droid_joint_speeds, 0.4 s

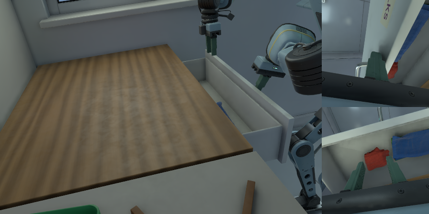R joints 95 78 -68 123 88 -86 44, 406 -359 842, -1 9 -100, 0 100 9, 45. L joints 101 -5 -103 112 46 -88 29, 318 -122 754, 32 -18 -93, 95 -1 33, 0. Torso joints 357. Base. Camera 793 661 1225, -12 -85 -51, -98 20 -10

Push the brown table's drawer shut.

[0.00, 0.00, 0.00, 0.00, 0.00, 0.00, 0.00, 0.59, 0.13, 0.12, 0.02, -0.39, -0.02, 0.32, -0.39, 1.00, 0.000, 0.000, 0.000, 0.000]
